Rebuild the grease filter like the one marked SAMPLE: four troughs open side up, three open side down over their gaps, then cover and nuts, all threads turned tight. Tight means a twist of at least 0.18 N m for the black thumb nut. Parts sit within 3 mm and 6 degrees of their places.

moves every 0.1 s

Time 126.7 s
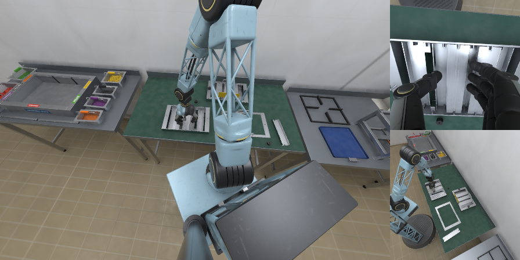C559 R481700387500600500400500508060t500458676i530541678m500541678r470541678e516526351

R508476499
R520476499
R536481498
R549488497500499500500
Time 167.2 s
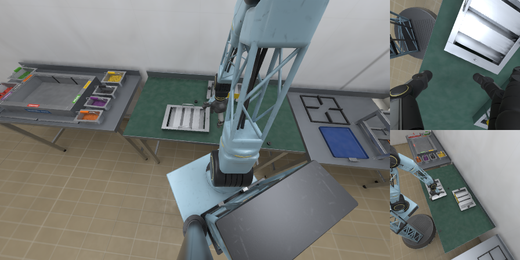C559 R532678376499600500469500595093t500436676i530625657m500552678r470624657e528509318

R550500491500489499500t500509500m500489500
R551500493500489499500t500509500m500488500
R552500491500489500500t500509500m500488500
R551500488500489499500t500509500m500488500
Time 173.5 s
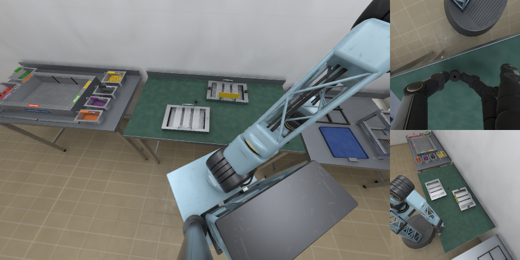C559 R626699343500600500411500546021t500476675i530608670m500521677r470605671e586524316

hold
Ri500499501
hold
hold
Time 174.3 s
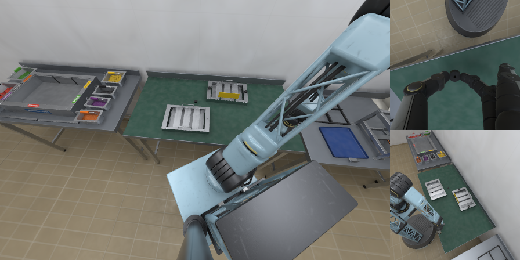C559 R621694346500600500408500539021t500476675i530606672m500521677r470599675e581520315

R454485521500483500500
R448490524500482500500
R446495525500481501500
R446498525500480501500
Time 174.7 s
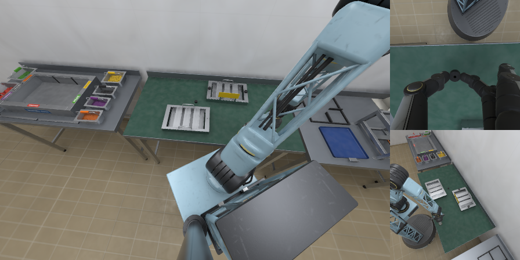C559 R604689354501600500402501518021t500476675i530606672m500521677r470599675e569516316

R446500525500480501500
R445500525500481501500
R445500525500481501500
R446500525500481501500
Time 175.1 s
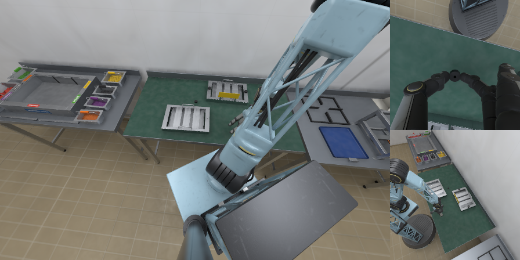C559 R580689366500600500401500488021t500476675i530605672m500521677r470599675e560515321

R446500525500481500500
R446500525500481500500
R445500525501481501500
R446500525501481501500
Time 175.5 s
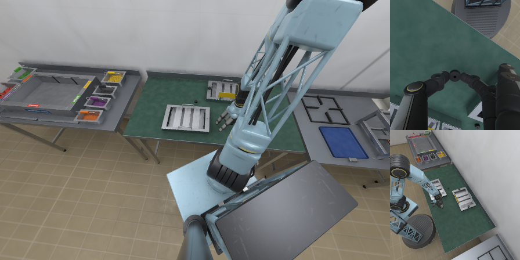C559 R558689376501600500408501462021t500476675i530606672m500521677r470599675e552515328

R447500525500481501500
R446500525500480501500e480505518
R446500526500480501500e480506518
R447500525500481501500e482506518
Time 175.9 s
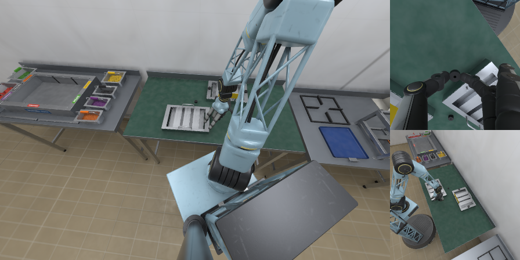C559 R536689387500600500421500438021t500476675i530605672m500521677r470599675e543517335

R452500522500484501500e486507517
R460501518500487501500e489506515
R470501514501491501500e491506512
R478502510501494500500e493505510
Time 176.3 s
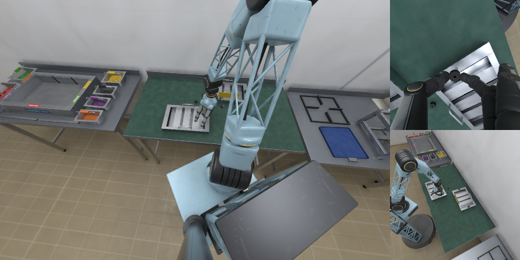C559 R519689394500600500435500424021t500476675i530605672m500521677r470599675e538519341

R487503506e496504507
R492503504e497503505
R497502502
hold
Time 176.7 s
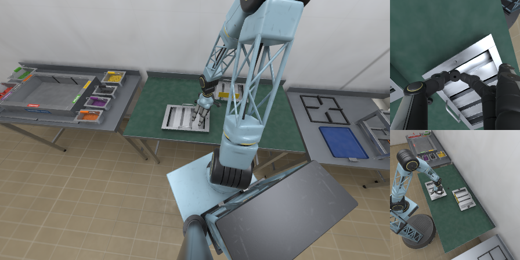C559 R515690396500600500437500423021t500476675i530605672m500521677r470599675e536520343

hold
hold
R500500500
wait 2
R505503496
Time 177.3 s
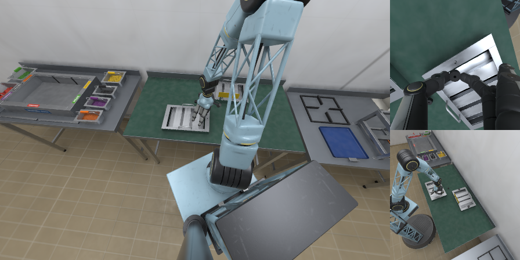C559 R515690396500600500436500423021t500476675i530605672m500521677r470599675e536520343

R509507492
R511508491
R509507493
R506506496
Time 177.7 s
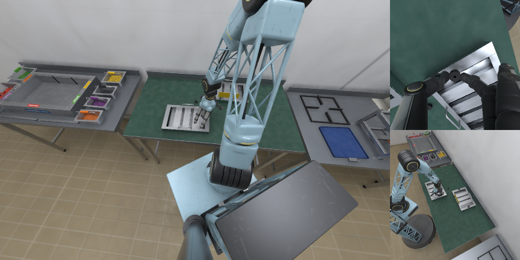C559 R519693393500600500436500423021t500476675i530605672m500521677r470599675e538521344

R502505498
R500504500
R500502500
R501501499
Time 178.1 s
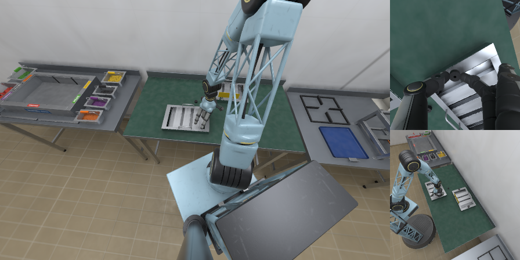C559 R520695393500600500436500423021t500476675i530605672m500521677r470599675e538522345

hold
R500500499
R499500499
R498501500
hold
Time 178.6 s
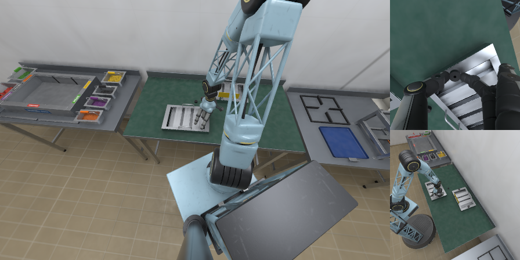C559 R520695393500600500436500423021t500476675i530605672m500521677r470599675e537522345

R499500502
R500500502
R501500502
hold
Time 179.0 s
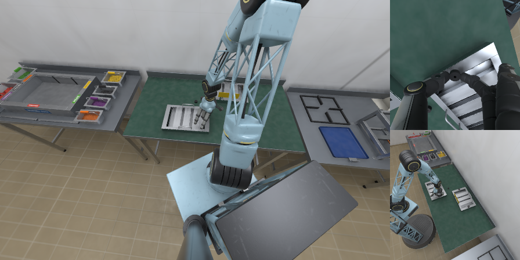C559 R519695393500600500436500423021t500476675i530605672m500521677r470599675e537522346

R502500500
hold
R501502499
R499503500
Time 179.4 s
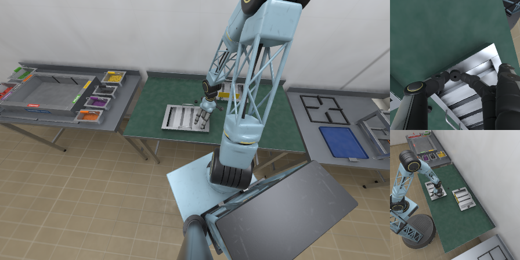C559 R520695393500600500436500423021t500477675i530605672m500521677r470599675e538522346

hold
hold
hold
hold
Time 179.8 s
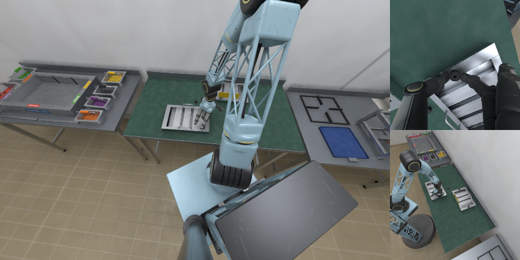C559 R520696393500600500436500423021t500477675i530605672m500521677r470599675e537522347

hold
R500503500500502500500t500511496i500503498m500483494
R500505500500504500500t500512495m500481493
R499504500500509500500i500502498
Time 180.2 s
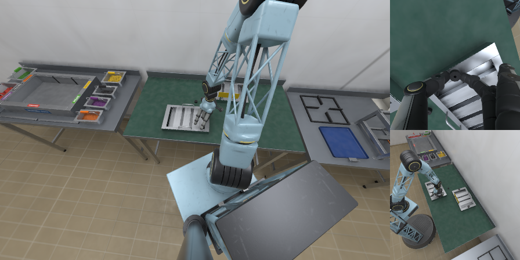C559 R520697393500600500434500424021t500477675i530606672m500521677r470599675e537523347

R499502500500517500500t500512496m500480493
R499502500500532500500
R499502500500548500500
R499502500500556500500
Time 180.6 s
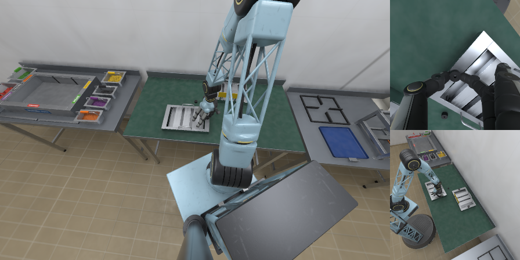C559 R520697393500600500410500457020t500477675i530602674m500520677r470599675e533522347

R499502500500558500500
R499502500500559500500
R499502500500559500500
R498502500499559500500
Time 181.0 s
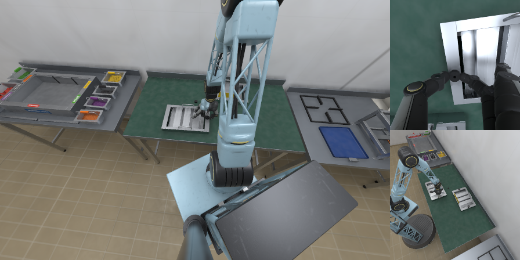C559 R520697393500600501406499535020t500476675i530602674m500520677r470599675e524522346

R498502500499558500500e471502500
R498502500499558499500
R498502500500558499500
R498502500500559499500m500483494
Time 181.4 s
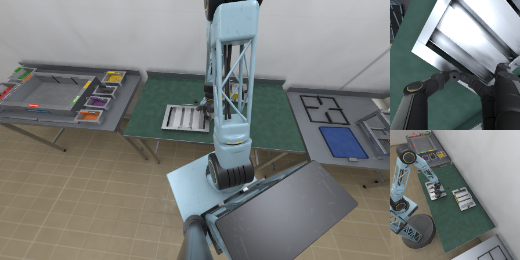C559 R520697393500600500460500592020t500476676i530602674m500519677r470599675e513522346

R498502500500559500500
R497502500500558500500
R498502500500558500500
R497502500499558500500
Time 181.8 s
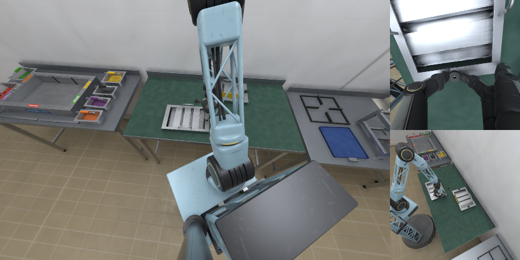C559 R520697393500600500538500592020t500476675i530602674m500520677r470599675e504524345

R497502501499559500500
R497502501500559500500
R497502501500558499500
R498502501500557500500
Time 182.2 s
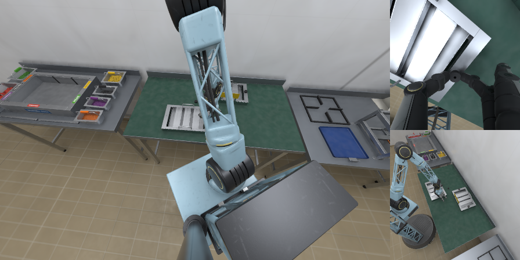C559 R520697393500600500593500536020t500477675i530602674m500521677r470599675e493526344

R498502501500556500500e467512499
R499502501500555500500
R498502502499554500500
R499502502499553500500
